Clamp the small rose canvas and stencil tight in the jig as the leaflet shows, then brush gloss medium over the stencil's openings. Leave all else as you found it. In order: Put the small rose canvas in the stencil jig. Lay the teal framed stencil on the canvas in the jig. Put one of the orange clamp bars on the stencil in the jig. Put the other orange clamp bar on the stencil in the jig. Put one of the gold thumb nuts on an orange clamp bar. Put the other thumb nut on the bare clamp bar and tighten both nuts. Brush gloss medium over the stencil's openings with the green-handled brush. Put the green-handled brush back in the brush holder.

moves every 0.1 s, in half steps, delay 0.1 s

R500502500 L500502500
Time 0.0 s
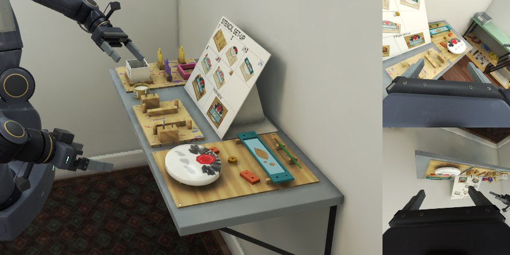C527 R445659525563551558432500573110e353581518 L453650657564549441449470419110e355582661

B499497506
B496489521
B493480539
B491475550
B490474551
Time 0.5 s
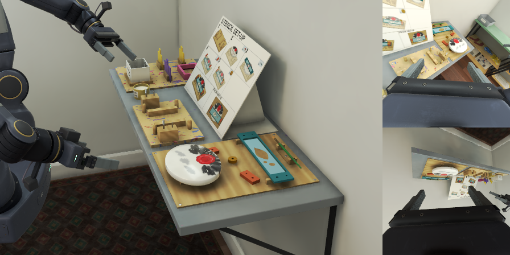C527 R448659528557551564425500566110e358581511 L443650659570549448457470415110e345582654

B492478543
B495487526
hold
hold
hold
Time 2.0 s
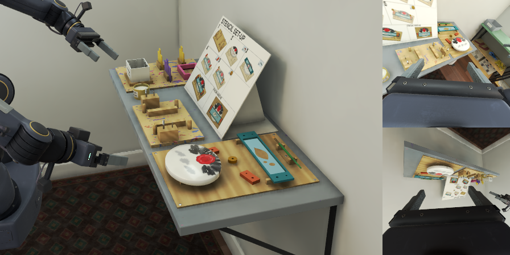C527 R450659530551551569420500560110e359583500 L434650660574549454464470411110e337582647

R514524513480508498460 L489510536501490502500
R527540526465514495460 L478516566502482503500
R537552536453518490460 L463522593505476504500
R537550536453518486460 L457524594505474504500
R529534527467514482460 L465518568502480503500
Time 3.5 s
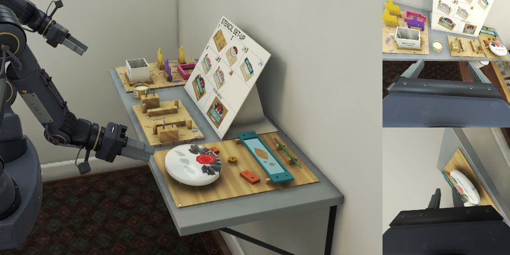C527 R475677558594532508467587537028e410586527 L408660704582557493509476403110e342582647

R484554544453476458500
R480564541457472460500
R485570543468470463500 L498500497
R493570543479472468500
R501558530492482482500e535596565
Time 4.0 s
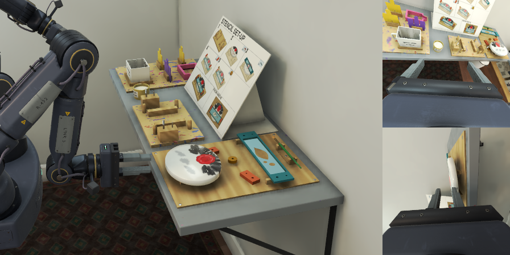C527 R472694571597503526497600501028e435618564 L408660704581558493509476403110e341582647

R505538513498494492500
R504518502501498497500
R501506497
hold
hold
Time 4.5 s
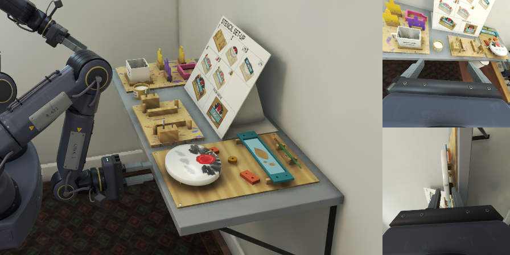C527 R472698572596500529500600500028e437625568 L408660704581558493509476403110e342581647

hold
hold
R498502497 L498502497
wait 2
R519502505
R538500510
R549498513
R550498515
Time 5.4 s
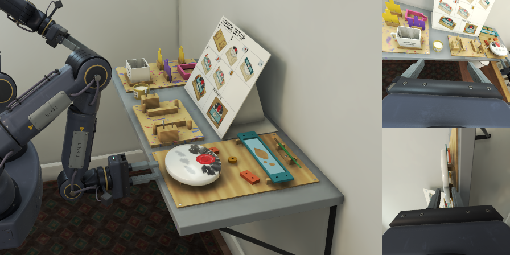C527 R479698575596500529500600500028e437623566 L408660704581558493509476403110e342581647

R544500512
R537500509
R532500507
R526502506e495492499
R515502503
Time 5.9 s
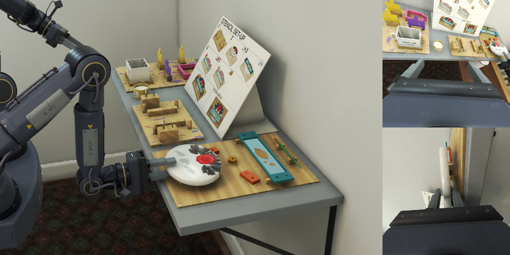C527 R490698577596500529500600500028e437621564 L408660704581558493509476403110e341582647

hold
R499500498
R499502498500500500472
hold
hold
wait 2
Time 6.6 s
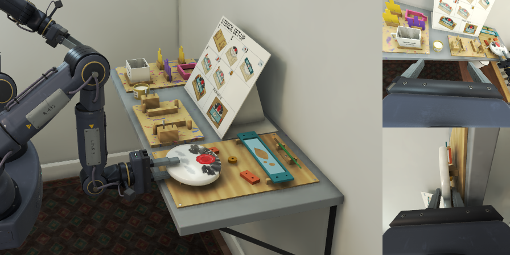C527 R490698578596500529500600500022e436621564 L408660704581558493509476403110e341582647

hold
hold
hold
R499474498
R498446501
R491426517 L496500498
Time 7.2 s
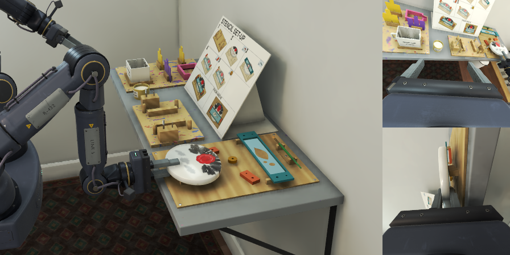C527 R491694578596500529500600500017e434615562 L408660704581558493509476403110e341582647

R487424537e439424486
R480446566e441448510
R474474591e454478533
R470492600e463498544
R469498603e465506548
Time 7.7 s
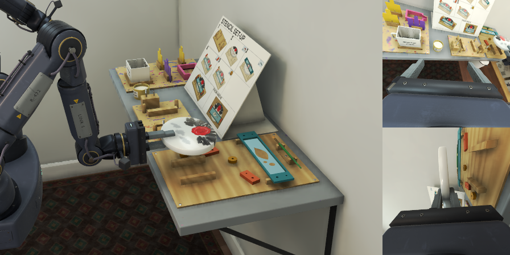C527 R486681594596500528500600500017e421605566 L407660704581558493509476403110e341581647

R470502600
R470500600
R470500600
R470500600
R470500600
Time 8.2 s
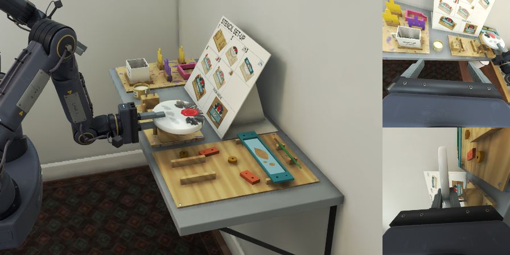C527 R478681622596500528500600500017e414609578 L407660704581558493509476403110e341582647

R469500603
R470504600
R471508595e470534545
R475526581
R481544555
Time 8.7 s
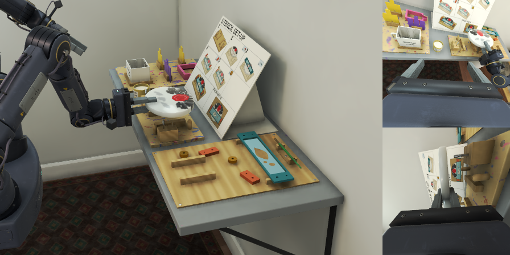C527 R470682649596500528500600500017e407619591 L407660704581558493509476403110e341582647

R491548528
R498538508
R499522498
hold
hold
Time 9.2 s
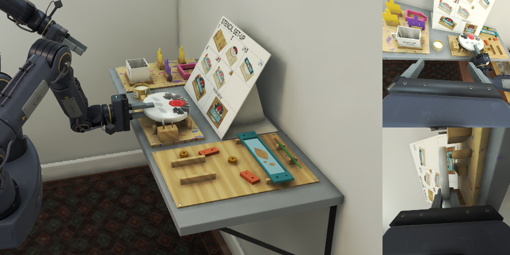C527 R469692655596500529500600500017e407627595 L408660704581558493509476403110e341582647

hold
R499510498501500497500
R499520498
R499524498
R499520498500500500510
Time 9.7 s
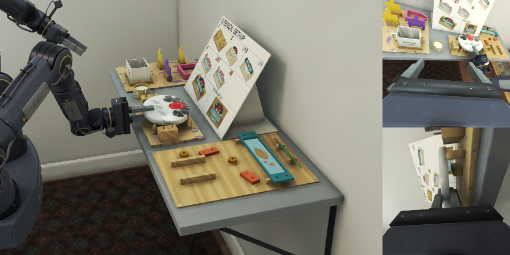C527 R469695655596499529501600500017e407630597 L407660704581558493509476403110e341582647

R498514497500500500508
hold
hold
hold
hold
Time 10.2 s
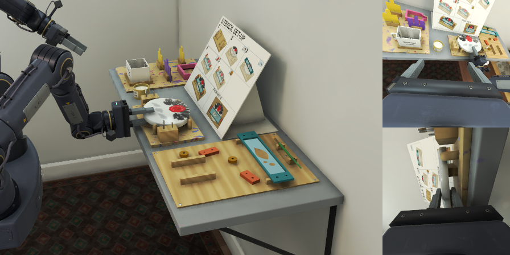C527 R469697655596499529501600500025e407631597 L407660704581558493509476403110e341582647

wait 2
R477502492
R454502485
R439498482
R440494476498502501500
R467478454485510511500
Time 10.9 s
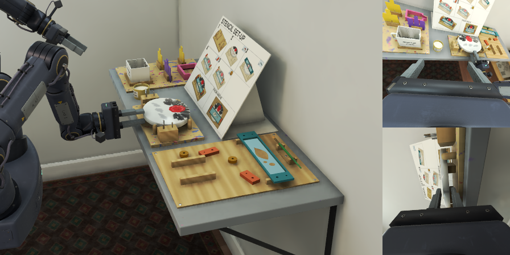C527 R458696651596500528500600500025e403628598 L407660704581558493509476403110e341582647

R502460432472518520500
R533460412465522532500
R549470401464524537540
R555480399468522541540
R553486399474518543540
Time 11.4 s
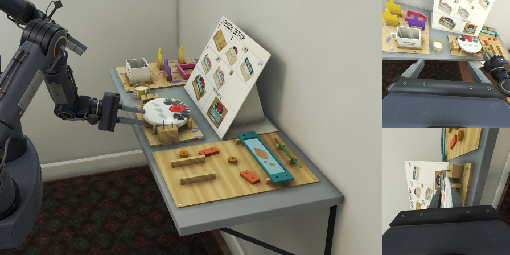C527 R466688629594532506470592474025e410607578 L408660704581558493509476403110e341582647

R552490397479514544540
R552492397485512543536
R550494398492510542500
R547494397498508540500
R546494400502504536500
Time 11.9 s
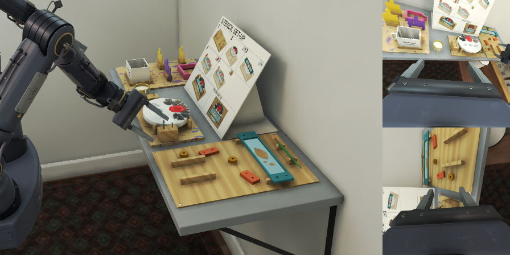C527 R479685602575566492436570468071e420596550 L408660704581558493509476403110e341582647

R548494399507502533500
R548496399510502529500
R546496403514502524500
R547496402517502518500
R547496404519500512500
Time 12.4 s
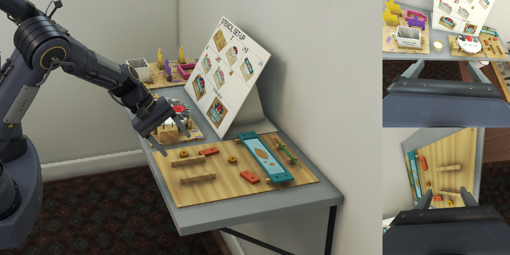C527 R492684576556583499420555476071e422593523 L408660704581558493509476403110e341582647

R545494410517498509500
R544494412516500504500
R535496429513500499500
R524498449508500498500
R511498475503500498500
